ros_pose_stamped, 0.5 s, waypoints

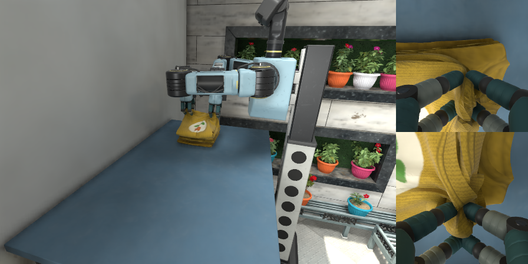R 308 -57 142, 7 -24 -97, 13 -96 24, 2, tips 19 -11 129, 19 7 128, -19 5 128, -19 -5 128. L 452 -40 142, -1 -25 -97, 14 -96 24, 0, tips 18 11 129, 19 -6 128, -19 -9 129, -19 11 130. Base. Camera 3 981 459, 33 -87 -36, -93 -37 2
right_pose: {position: {x: 0.3079, y: -0.0575, z: 0.1415}, orientation: {x: 0.990, y: 0.066, z: 0.025, w: 0.121}}
right_gripper: {position: 0.0020}
right_thumb: {thumb_x: 0.0187, thumb_y: -0.0112, thumb_z: 0.1290}
right_index: {index_x: 0.0186, index_y: 0.0070, index_z: 0.1285}
right_middle: {middle_x: -0.0186, middle_y: 0.0050, middle_z: 0.1277}
right_ring: {ring_x: -0.0186, ring_y: -0.0049, ring_z: 0.1278}
left_pose: {position: {x: 0.4523, y: -0.0398, z: 0.1422}, orientation: {x: 0.990, y: 0.070, z: -0.012, w: 0.123}}
left_gripper: {position: 0.0004}
left_thumb: {thumb_x: 0.0185, thumb_y: 0.0107, thumb_z: 0.1290}
left_index: {index_x: 0.0186, index_y: -0.0059, index_z: 0.1277}
left_middle: {middle_x: -0.0186, middle_y: -0.0091, middle_z: 0.1292}
left_ring: {ring_x: -0.0186, ring_y: 0.0112, ring_z: 0.1299}
base: {forward: 0.0000, left: 0.0000, turn_left: 0.000}

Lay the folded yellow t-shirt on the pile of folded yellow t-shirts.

right_pose: {position: {x: 0.3145, y: -0.0877, z: 0.1144}, orientation: {x: 0.976, y: 0.064, z: 0.032, w: 0.204}}
right_gripper: {position: 0.0000}
right_thumb: {thumb_x: 0.0182, thumb_y: 0.0068, thumb_z: 0.1199}
right_index: {index_x: 0.0186, index_y: -0.0188, index_z: 0.1114}
right_middle: {middle_x: -0.0186, middle_y: -0.0190, middle_z: 0.1123}
right_ring: {ring_x: -0.0186, ring_y: 0.0190, ring_z: 0.1121}
left_pose: {position: {x: 0.4594, y: -0.0695, z: 0.1154}, orientation: {x: 0.976, y: 0.071, z: -0.002, w: 0.208}}
left_gripper: {position: 0.0000}
left_thumb: {thumb_x: 0.0186, thumb_y: -0.0064, thumb_z: 0.1198}
left_index: {index_x: 0.0186, index_y: 0.0190, index_z: 0.1117}
left_middle: {middle_x: -0.0186, middle_y: 0.0184, middle_z: 0.1112}
left_ring: {ring_x: -0.0186, ring_y: -0.0182, ring_z: 0.1109}
base: {forward: 0.0000, left: 0.0000, turn_left: -0.001}
